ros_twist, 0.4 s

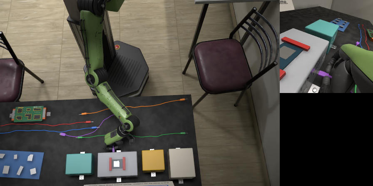R 361 -665 29, 14 -32 -94, -88 -48 3, 1, tips 18 35 106, 20 57 107, 7 45 63, -10 43 56. Base. Camera 619 -836 1471, -17 33 -93, 92 40 -2

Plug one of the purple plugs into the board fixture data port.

twist: {linear: {x: 0.006, y: -0.008, z: -0.001}, angular: {x: 0.01, y: 0.00, z: 0.00}}
gripper: {position: 0.000}
thumb: {thumb_x: 0.002, thumb_y: 0.010, thumb_z: -0.005}
index: {index_x: 0.002, index_y: -0.008, index_z: -0.007}
middle: {middle_x: 0.000, middle_y: 0.000, middle_z: 0.000}
ring: {ring_x: 0.000, ring_y: 0.000, ring_z: 0.000}
cmd_vel: {linear: {x: 0.000, y: 0.000}, angular: {z: 0.000}}
